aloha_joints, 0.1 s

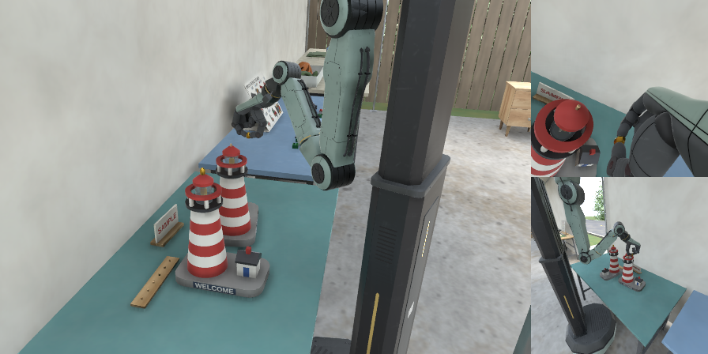R joints 28 -4 139 19 -100 -23, 455 -105 337, 3 -2 -100, 100 7 3, 3, tips 22 39 128, 25 69 130, 8 53 78, -13 50 69. Torso joints 761. Base. Camera -344 964 810, 51 -75 -42, -82 -57 1
[0.482, -0.064, 2.430, 0.325, -1.750, -0.399, 0.02, 0.022, 0.039, 0.128, 0.025, 0.069, 0.130, 0.008, 0.053, 0.078, -0.013, 0.050, 0.069, 0.761, 0.000, 0.000, 0.000]

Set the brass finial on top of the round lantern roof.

[0.363, -0.038, 2.476, 0.345, -1.821, -0.377, 0.00, 0.023, 0.043, 0.127, 0.025, 0.065, 0.129, 0.008, 0.052, 0.078, -0.013, 0.050, 0.070, 0.761, 0.000, 0.000, 0.000]
